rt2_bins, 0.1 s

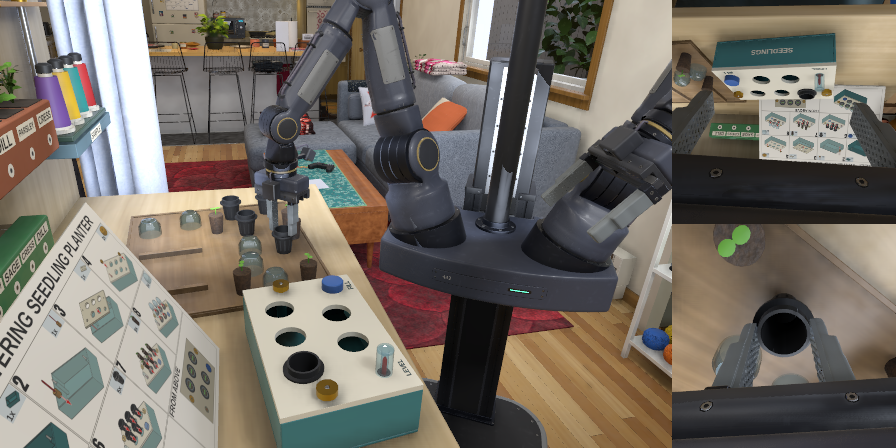R 184 -436 927, -1 0 -100, 22 98 0, 40. L 386 87 1123, 28 -62 -73, 91 40 0, 110. Base. Camera 1045 -21 1364, -86 -29 -41, -33 94 2

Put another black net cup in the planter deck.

0 128 128 134 128 128 128 167 128 128 128 128 128 128 0 128 128 128
